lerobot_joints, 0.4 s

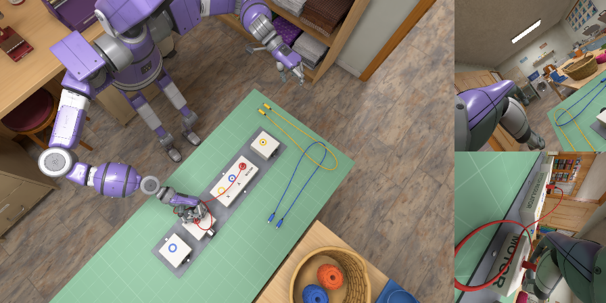R joints 95 61 -94 99 0 -23 13, 643 -272 67, 80 -37 -47, 41 91 0, 5, tips 18 32 107, 18 60 109, 7 43 70, -10 41 62. L joints 39 67 0 126 38 -59 40, 539 330 228, 53 0 -85, -85 0 -53, 46, tips 15 -3 125, 15 -84 118, 6 -43 75, -10 -40 66. Torso joints 446. Base. Camera 771 -224 1066, -23 21 -95, 70 72 -1
{"right_j1.pos": 94.8, "right_j2.pos": 61.2, "right_j3.pos": -93.6, "right_j4.pos": 99.2, "right_j5.pos": -0.3, "right_j6.pos": -23.1, "right_j7.pos": 13.4, "right_grip.pos": 5, "right_thumb_x.pos": 17.5, "right_thumb_y.pos": 31.6, "right_thumb_z.pos": 106.8, "right_index_x.pos": 18.2, "right_index_y.pos": 60.2, "right_index_z.pos": 108.5, "right_middle_x.pos": 6.7, "right_middle_y.pos": 43.5, "right_middle_z.pos": 69.6, "right_ring_x.pos": -10.1, "right_ring_y.pos": 41.0, "right_ring_z.pos": 61.7, "left_j1.pos": 39.2, "left_j2.pos": 66.8, "left_j3.pos": -0.3, "left_j4.pos": 126.2, "left_j5.pos": 38.4, "left_j6.pos": -58.8, "left_j7.pos": 39.8, "left_grip.pos": 48, "left_thumb_x.pos": 15.1, "left_thumb_y.pos": -3.1, "left_thumb_z.pos": 125.5, "left_index_x.pos": 15.3, "left_index_y.pos": -84.1, "left_index_z.pos": 118.2, "left_middle_x.pos": 6.2, "left_middle_y.pos": -43.4, "left_middle_z.pos": 74.5, "left_ring_x.pos": -9.9, "left_ring_y.pos": -40.3, "left_ring_z.pos": 66.0, "t1.pos": 446.0, "forward.pos": 0.0, "left.pos": 0.0, "turn_left.pos": 0.0}

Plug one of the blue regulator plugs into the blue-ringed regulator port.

{"right_j1.pos": 113.7, "right_j2.pos": 64.5, "right_j3.pos": -108.7, "right_j4.pos": 108.0, "right_j5.pos": 27.1, "right_j6.pos": -25.5, "right_j7.pos": 5.3, "right_grip.pos": 10, "right_thumb_x.pos": 17.6, "right_thumb_y.pos": 28.2, "right_thumb_z.pos": 106.8, "right_index_x.pos": 17.8, "right_index_y.pos": 64.6, "right_index_z.pos": 108.0, "right_middle_x.pos": 6.6, "right_middle_y.pos": 43.5, "right_middle_z.pos": 72.7, "right_ring_x.pos": -10.1, "right_ring_y.pos": 40.0, "right_ring_z.pos": 64.3, "left_j1.pos": 39.1, "left_j2.pos": 66.8, "left_j3.pos": -0.2, "left_j4.pos": 126.3, "left_j5.pos": 38.4, "left_j6.pos": -58.8, "left_j7.pos": 39.9, "left_grip.pos": 28, "left_thumb_x.pos": 15.7, "left_thumb_y.pos": -14.8, "left_thumb_z.pos": 108.6, "left_index_x.pos": 17.4, "left_index_y.pos": -65.8, "left_index_z.pos": 108.1, "left_middle_x.pos": 6.1, "left_middle_y.pos": -43.3, "left_middle_z.pos": 74.2, "left_ring_x.pos": -10.4, "left_ring_y.pos": -39.8, "left_ring_z.pos": 66.2, "t1.pos": 445.7, "forward.pos": -0.1, "left.pos": 0.1, "turn_left.pos": 0.0}
